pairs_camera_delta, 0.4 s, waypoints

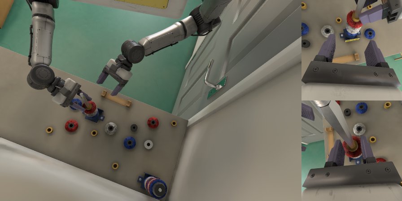R -261 12 701, 69 53 49, -39 85 -37, 37. L -174 -55 720, -60 77 22, -76 -64 12, 67. Base. Camera 841, 13 -35 -93

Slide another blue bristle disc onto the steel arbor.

R: position x=-50 y=-13 z=+35 rotation rx=-0.3 ry=+0.1 rz=-0.1 grip=+29 | L: position x=+0 y=+0 z=+0 | base forward=+0 left=+0 turn_left=+0.0
